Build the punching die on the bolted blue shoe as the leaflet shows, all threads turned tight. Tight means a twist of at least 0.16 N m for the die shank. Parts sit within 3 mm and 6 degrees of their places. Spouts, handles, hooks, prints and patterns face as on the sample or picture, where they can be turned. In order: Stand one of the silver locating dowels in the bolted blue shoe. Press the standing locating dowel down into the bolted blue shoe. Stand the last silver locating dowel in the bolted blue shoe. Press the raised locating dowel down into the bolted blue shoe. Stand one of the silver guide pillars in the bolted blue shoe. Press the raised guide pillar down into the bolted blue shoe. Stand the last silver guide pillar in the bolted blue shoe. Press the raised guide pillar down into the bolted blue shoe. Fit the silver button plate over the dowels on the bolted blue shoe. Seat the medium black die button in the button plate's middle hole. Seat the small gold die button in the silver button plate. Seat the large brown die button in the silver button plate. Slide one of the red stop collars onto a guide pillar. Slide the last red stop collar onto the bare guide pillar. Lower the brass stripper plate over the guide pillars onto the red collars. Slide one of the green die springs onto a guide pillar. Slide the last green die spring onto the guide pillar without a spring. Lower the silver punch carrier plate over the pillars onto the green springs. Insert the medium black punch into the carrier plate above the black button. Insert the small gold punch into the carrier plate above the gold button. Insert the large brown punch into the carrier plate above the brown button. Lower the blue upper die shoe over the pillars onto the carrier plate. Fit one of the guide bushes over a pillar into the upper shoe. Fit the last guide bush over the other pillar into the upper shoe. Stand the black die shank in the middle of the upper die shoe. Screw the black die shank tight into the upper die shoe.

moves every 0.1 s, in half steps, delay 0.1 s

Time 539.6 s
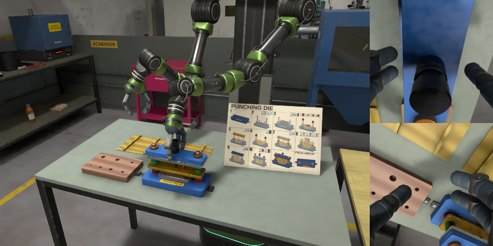C524 R446607536500600500597500525042t500470645i512529646m488529646e504594602 L489626479500600500463500407072t500545646i512457646m488456647e567567546

Lt500495500i500505500m500505500
Lt500495500i500505500m500505500
Lt500495500i500505500m500505500
Lt500495500i500500501m500501500
Lt500495500i500499500
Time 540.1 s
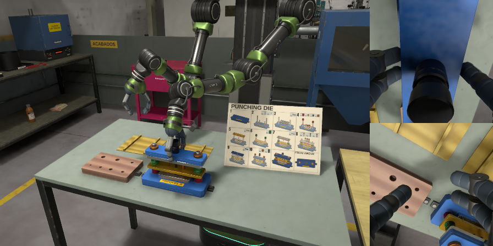C524 R446607536500600500597500525042t500470645i512529646m488529646e504594602 L489628479500600500463500407059t500539646i512463646m488463647e566567546

Lt500488498i500510499m500510499
Lt500476493i500521496m500520496
L504498503t500467488i500529493m500529493
R504498503 L504498503500498500500
L504496503500494500500t500467488i500530492m500530492
L505496502500488500500
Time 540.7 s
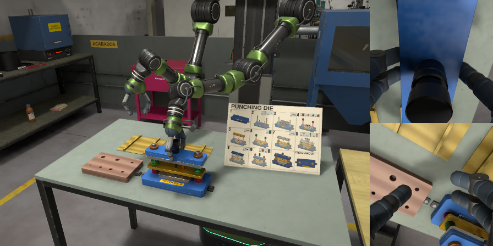C524 R446607536500600500597500525042t500470645i512529646m488529646e504594602 L489628479500600500463500407054t500534645i512463647m488463647e566566546

L505496502498486501500
L504496500498486501500
hold
hold
hold
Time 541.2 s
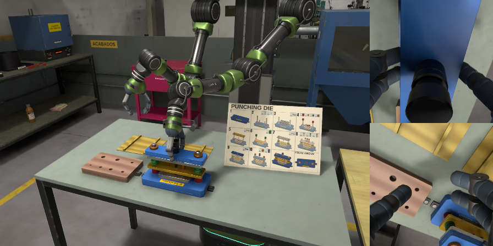C524 R446607536500600500597500525042t500470645i512529646m488529646e504594603 L489628479500600500469500405054t500534645i512464647m488463647e566566546

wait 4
L505494502
hold
hold
hold
Lt500475493i500522495m500523495
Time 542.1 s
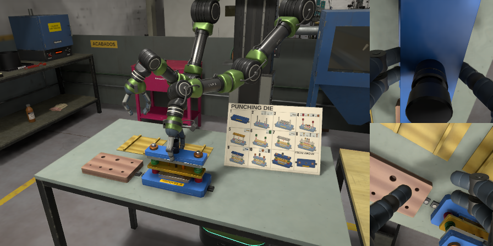C524 R446607536500600500597499525042t500470645i512529646m488529646e504594603 L489628479500600500469500405054t500534645i512464647m488463647e566566546

Lt500491498i500508499m500508499
Lt500501500i500499500m500499500
Lt500502500i500498500m500498500
Lt500503500i500497500m500497500
Lt500504500i500496500m500497500
Lt500512500i500489500m500489500
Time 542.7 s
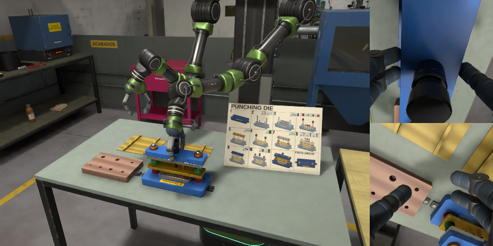C524 R446607536500600500597500525042t500470645i512529646m488529646e504594603 L490628479500600500471500404061t500538645i512461647m488460647e566566546

Li500491500m500491500
Lm500495500
Lt500503500
hold
L504498500500502500500
L504498500500504500500
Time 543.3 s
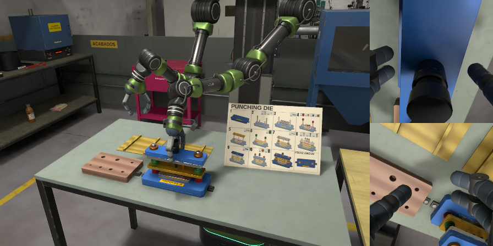C524 R446607536500600500597500525042t500470645i512529646m488529646e504594603 L490628479500600500471500404081t500549645i512452647m488452647e566566546

hold
hold
L504498503500502500500
hold
hold
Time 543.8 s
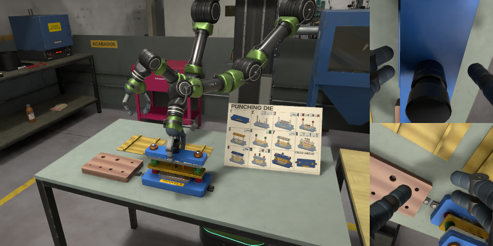C524 R446607536500600500597500525042t500470645i512529646m488529646e504594603 L490628479500600500469500405081t500549645i512452647m488452647e566566546

L503498501
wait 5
L504498503
hold
L504500503
hold
hold
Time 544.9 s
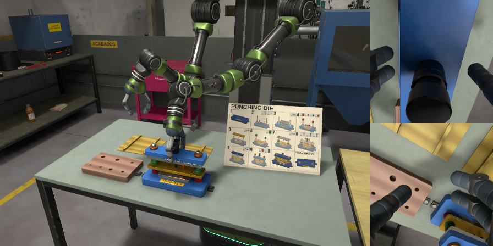C524 R446607536500600500597500525042t500470645i512529646m488529646e504594603 L490628479500600500469500405081t500549645i512452647m488452647e566566546

L504476503
L504450503
L504420503
L505402504
L517398520500498500500
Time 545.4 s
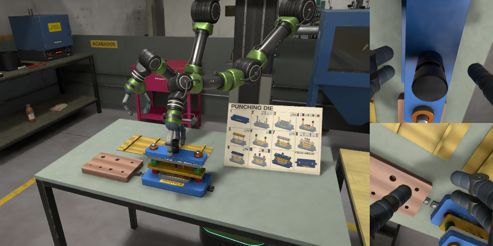C524 R446607536500600500597500525042t500470645i512529646m488529646e504594603 L490620479500600500469500405081t500549645i512452647m488452647e566566546

L533404542500494500500
L558426564502488499500
L579446578502482499500
L599462582502476499500
L610470578502474499500
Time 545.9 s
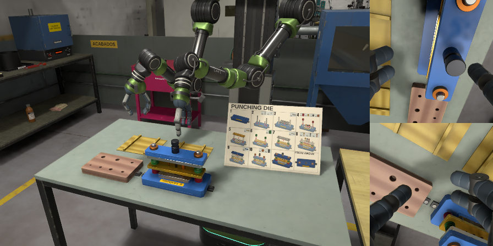C524 R446607536500600500597499525042t500470645i512529646m488529646e504594603 L498604489500600500476500403081t500549645i512452647m488452647e570574551

L620476566502474499500
L626482552502474499500
L631486535502474499500
L635490522502476499500
L636494506
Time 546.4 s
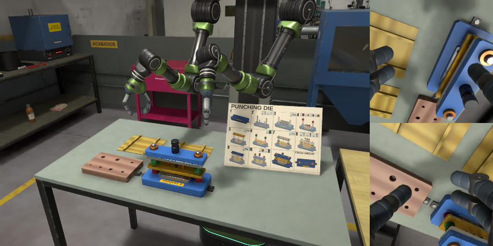C524 R446607536500600500597499525042t500470645i512529646m488529646e504594602 L523599500499600500494500400081t500549645i512452647m488452647e584587560

L631498493
L619504481501496497500
L601510477
L575514479
L552518482
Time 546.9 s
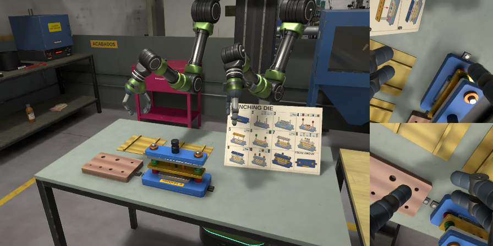C524 R446607536500600500597500525042t500470645i512529646m488529646e504594602 L547600498500600501499501400081t500549645i512452647m488452647e598594563

L528514490
hold
hold
hold
hold
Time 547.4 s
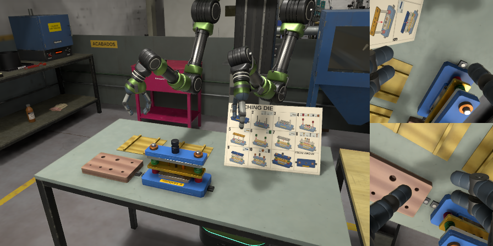C524 R446607536500600500597500525042t500470645i512529646m488529646e504594602 L551602496500600501499501400081t500549645i512452647m488452647e601595564

hold
hold
L501500502
hold
hold
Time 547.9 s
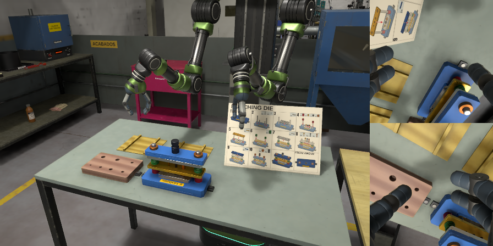C524 R446607536500600500597500525042t500470645i512529646m488529646e504594602 L551602496500600501499501400081t500549645i512452647m488452647e601595564

done
